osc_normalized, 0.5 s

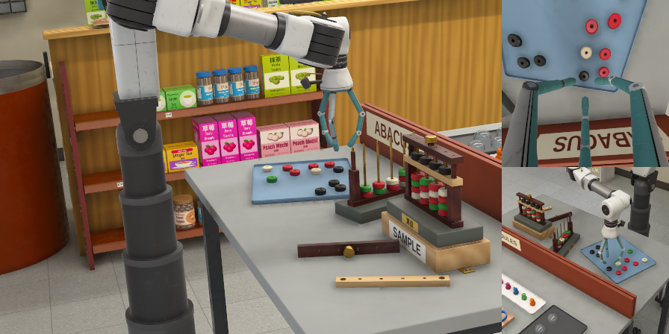R 527 184 929, 0 -1 -100, 55 83 -1, 43, tips 0 -28 199, 24 14 199, -24 13 199. Base. Camera -75 -1769 1468, 18 95 -28, 98 -20 -8

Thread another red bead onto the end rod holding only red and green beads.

[-0.033, 0.177, -0.195, -0.001, 0.003, 0.034, 0.52, 0.000, 0.000, 0.000, 0.000, 0.000, 0.000, 0.000, 0.000, 0.000, 0.000, 0.000, 0.000]
